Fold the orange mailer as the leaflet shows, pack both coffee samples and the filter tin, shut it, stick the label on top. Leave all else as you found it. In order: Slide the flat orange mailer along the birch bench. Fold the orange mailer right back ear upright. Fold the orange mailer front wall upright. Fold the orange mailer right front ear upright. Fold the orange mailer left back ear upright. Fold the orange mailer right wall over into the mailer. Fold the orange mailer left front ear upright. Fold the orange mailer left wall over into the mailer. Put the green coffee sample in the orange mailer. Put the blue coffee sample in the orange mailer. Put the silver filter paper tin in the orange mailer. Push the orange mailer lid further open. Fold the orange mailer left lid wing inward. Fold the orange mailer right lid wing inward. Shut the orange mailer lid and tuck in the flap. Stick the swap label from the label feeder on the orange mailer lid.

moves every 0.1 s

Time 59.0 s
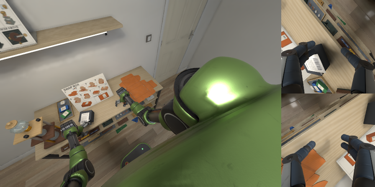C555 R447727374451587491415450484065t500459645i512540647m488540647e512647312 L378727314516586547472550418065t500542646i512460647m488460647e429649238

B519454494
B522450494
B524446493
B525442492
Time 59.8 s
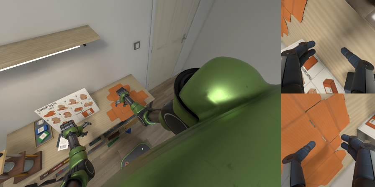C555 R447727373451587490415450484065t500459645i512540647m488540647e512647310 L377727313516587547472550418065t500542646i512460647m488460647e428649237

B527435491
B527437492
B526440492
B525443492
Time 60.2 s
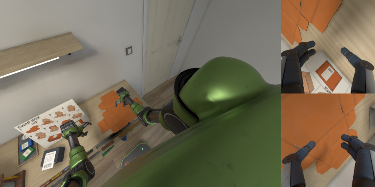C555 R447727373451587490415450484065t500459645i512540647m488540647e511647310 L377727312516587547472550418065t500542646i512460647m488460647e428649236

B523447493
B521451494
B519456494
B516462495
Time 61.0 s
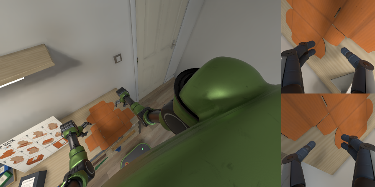C555 R446727372451587490415450484065t500459645i512540647m488540647e511647309 L377727312516587547472550418065t500542646i512460647m488460647e427649235

hold
hold
hold
hold
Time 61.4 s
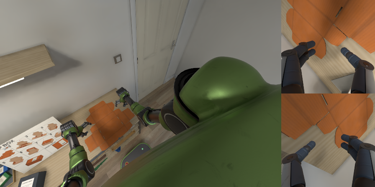C555 R447727373451587490415450484065t500459645i512540647m488540647e512647311 L378727313516587547472550418065t500542646i512460647m488460647e429649237

hold
hold
R501501500 L501501500
R501506499e499506501 L501506499e499506501
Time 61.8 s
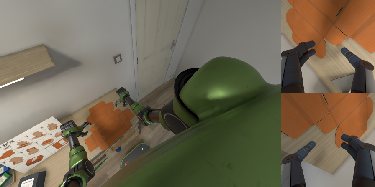C555 R447727373451587490415450484065t500459645i512540647m488540647e511647310 L377727313516587547472550418065t500542646i512460647m488460647e428649236

R500513498e499514501 L500513498e499514501
R501518498e499520501 L501518498e499520501
R500516499e499518501 L500516499e499518501
L501510500
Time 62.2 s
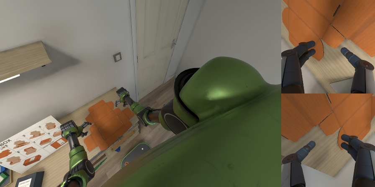C555 R447727373451587490415450484065t500459645i512540647m488540647e512647310 L378727313516587547472550418065t500542646i512460647m488460647e428649237

R501503500
hold
R501500499
hold
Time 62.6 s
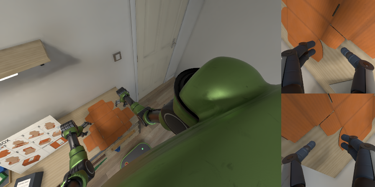C555 R447727373451587490415450484065t500459645i512540647m488540647e512647310 L378727313516587547472550418065t500542646i512460647m488460647e428649237

L500499499
R499500498 L499500498
R495504492 L495504492
R491509487 L492509486
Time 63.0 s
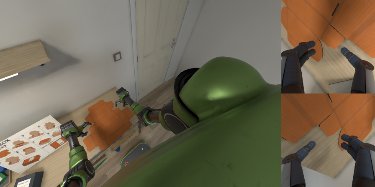C555 R446727372451587490415450484065t500459645i512540647m488540647e511647310 L377727312516587547472550418065t500542646i512460647m488460647e428649236

R493513487 L493512486
R498512491 L498512491
R503508493 L503509493
R507504492 L507505493
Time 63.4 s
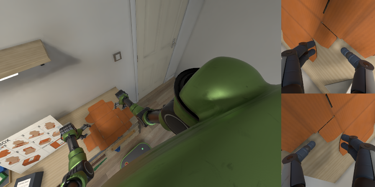C555 R445732369451587490415450484065t500459645i512540647m488540647e511647309 L376732308516587547472550418065t500542646i512460647m488460647e428649236

R514501486 L513501487
R521500479 L519500481500501500500
R525500475500501500500 L522500478t500502500
R524500475 L522500478
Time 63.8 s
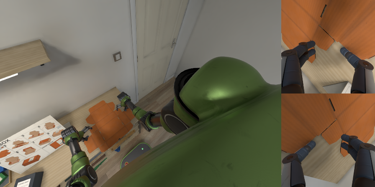C555 R450732363451587491415450484064t500459645i512540647m488540647e517651302 L380732303516587547471550418063t500540645i512460647m488460647e433652229

R522500477500501501500 L521500480500501500500
R520500479500501501500 L519500482t500503500
R519500482500501500500t500499500 L517500484500501500500
R517500483t500498500 L515500485
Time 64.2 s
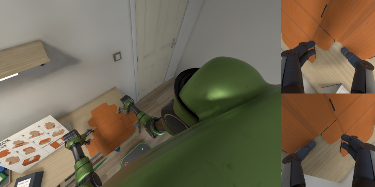C555 R457732356451587492415450485064t500459645i512540647m488540647e525654294 L387732297517587547470550419064t500541645i512460647m488460647e439654223

R514500486500501500500 L513500487500501499500
R511500488 L511500489
R507500492
hold
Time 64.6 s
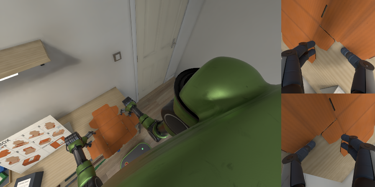C555 R461732351451587492415450486064t500459645i512540647m488540647e528655289 L391732293518587547470550419064t500541645i512460647m488460647e443655219

L501500499
hold
hold
R499495501t500508500i500492500m500492500 L500496501t500505501i500497500m500497500
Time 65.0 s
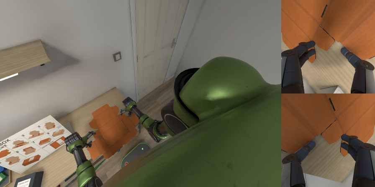C555 R462732351451587492415450486064t500459645i512540647m488540647e529655289 L391732293518587546470550419064t500541645i512460647m488460647e443655219

R498491503t500512500i500488500m500488500 L500491503501502501500t500506501
R497489505499498502500t500504500i500497500m500497500 L505488505501510503500t500506500
R497491504498496503500t500508499i500494499m500494499 L514489506502521506500t500500499
R498494504497494504500t500503500i500496500m500496500 L524491505502532509500
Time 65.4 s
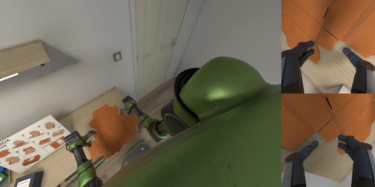C555 R461729352449586490416448485049t500467645i512533647m488533647e528655290 L393729294520587545459550423072t500547646i512457647m488457647e444655218

R499497503496493505500t500508499i500493499m500493499 L532493504502539511500t500497500
R499498502495492506500t500517495i500485497m500485497 L537494502502544513500
R499499502495492506500t500504500i500497500m500497500 L540494501502548515500
R499499502496492507500t500495502i500503501m500503501 L541495500502550516500
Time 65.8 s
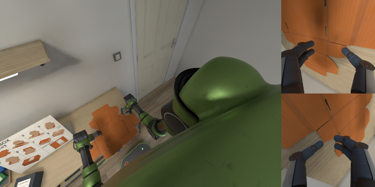C555 R460728353445581480421442480024t500480643i512522645m488522645e527654293 L405727295528590534420541457070t500544646i512457647m488457647e450656212

R500500502496491508500 L540495499502551516500
R500500502497491508500t500494501 L540495498501551516500
R500500502497491508500 L539496497501551517500
R501500502497491508500 L537497496501548517500
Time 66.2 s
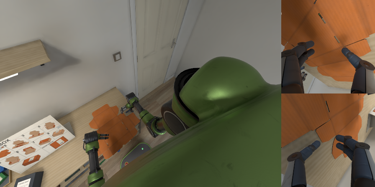C555 R459728354440575470430434474039t500471645i512528647m488528647e526654296 L419725295525595518404522516070t500544646i512457647m488457647e454655203

R501500502498491509500 L534499495502545516500
R501499502498492509500 L530502496502539515500
R501499501499492509500 L525507496502533513500
R501499502499492509500 L516516497501521508500
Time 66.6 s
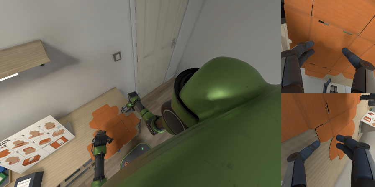C555 R459728355436567462440426469040t500471645i512528647m488528647e525653299 L430726293513599509421504562070t500544646i512457647m488457647e454654194

R502500501499493508500 L507522498
L502518499
R501500500500498503500
hold
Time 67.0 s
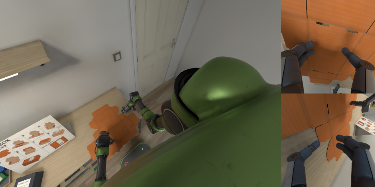C555 R460728355434562457448421467040t500471645i512528647m488528647e525653300 L431732293510599508427502568070t500544646i512457647m488457647e453654194

hold
hold
R500499499
hold
R499499499
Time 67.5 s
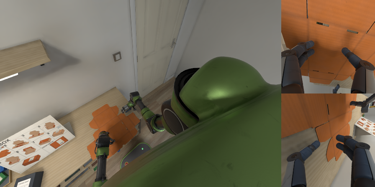C555 R460728355434561457449421466040t500471645i512528647m488528647e525653300 L431732293511599509427502568070t500544646i512457647m488457647e453654194

hold
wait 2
R499503498 L501506499
R497507497 L501512499
R497508497 L501514499
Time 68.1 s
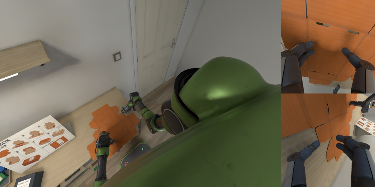C555 R459729355434561457449421466040t500471645i512528647m488528647e525653301 L432734293511599509427502568070t500544646i512457647m488457647e453654194

R499506498 L500510499
R500503499 L500505498503499503500
L501502497506499505500
L502501496509500507500t500501500
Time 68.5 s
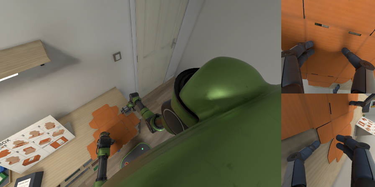C555 R459731355434561457449421466040t500471645i512528647m488528647e525653301 L431736293508599511426498568070t500544646i512456646m488457647e453654194

L503501496511500508500
L503501496512500509500
L503501496511500509500i500501501
R497500497 L502502497510501508500i500501501
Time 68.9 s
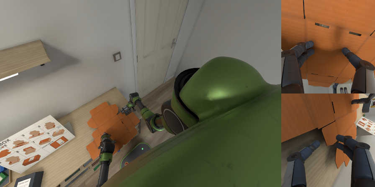C555 R458731355434561457449421466040t500471645i512528647m488528647e524653302 L432735292498597523427483567070t500544646i512457646m488457647e452653187

R494500494 L502502498507501506500
R489500489
R485499486 L500503499503500501500
R483499486
